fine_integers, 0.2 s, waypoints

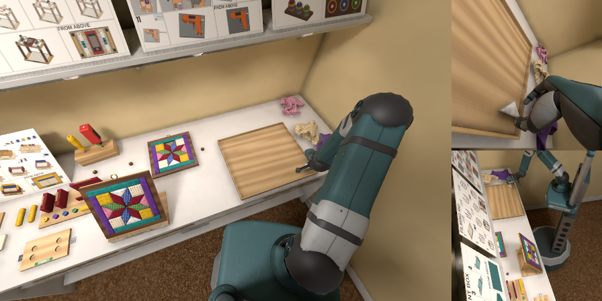R 543 -182 45, 3 -36 -93, 100 9 0, 19, tips 15 23 124, 15 71 126, 7 43 74. Base. Head 9 56. Camera 10 184 864, 55 9 -83, 15 -99 0
54256,-18157,4542,19167,21072,-3553,1918,1498,2298,12422,1544,7094,12559,667,4338,7378,0,0,0,1538,9773

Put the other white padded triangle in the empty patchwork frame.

54256,-18157,2142,19167,21064,-3560,1876,1515,2302,12449,1549,7006,12486,660,4363,7313,2,1,6,1549,9773
